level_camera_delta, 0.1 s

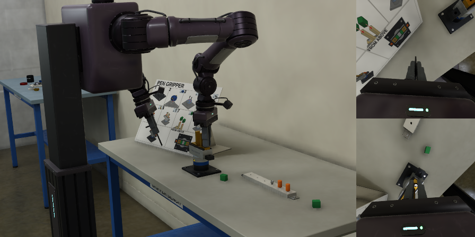R 78 505 1825, 0 100 0, -43 0 -90, 9. L -115 511 2061, 33 94 -8, -22 -1 -98, 5. Base. Camera 621, -1 22 98, 100 5 0

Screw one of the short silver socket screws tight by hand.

R500500499500512500492 L500500500500500500496 B500500500
